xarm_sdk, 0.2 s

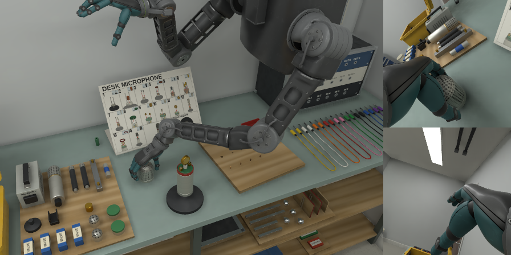R 583 -62 629, 76 30 -57, 61 -7 79, 96, tips 15 -12 123, 21 106 124, 4 106 125, -13 107 122. L 493 -47 38, 1 0 -100, -100 0 -1, 76, tips 15 -1 124, 21 -92 125, 4 -92 126, -12 -92 122. Base. Camera 734 885 1009, -33 -71 -62, -91 41 2
right.set_servo_cartesian([582.6, -62.3, 629.3, 125.9, -13.9, 101.9])
right.set_gripper_position(850)
right.move_thumb(15.0, -12.1, 123.1)
right.move_index(21.1, 105.7, 124.2)
right.move_middle(4.0, 106.3, 125.3)
right.move_ring(-12.5, 106.7, 121.6)
left.set_servo_cartesian([492.8, -47.4, 37.7, -179.7, -0.2, -89.9])
left.set_gripper_position(669)
left.move_thumb(15.5, -1.3, 124.5)
left.move_index(20.6, -91.8, 125.5)
left.move_middle(3.6, -91.8, 125.8)
left.move_ring(-12.4, -91.7, 121.7)
base.move(0.0, 0.0, 0.0)

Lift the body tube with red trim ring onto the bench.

right.move_thumb(14.9, -12.0, 123.1)
left.set_servo_cartesian([492.5, -47.2, 79.1, -179.7, -0.2, -90.2])
left.set_gripper_position(666)
left.move_thumb(15.6, -1.6, 124.5)
left.move_index(20.6, -91.6, 125.5)
left.move_middle(3.7, -91.6, 125.8)
left.move_ring(-12.4, -91.9, 121.6)
base.move(-0.1, 0.0, 0.0)
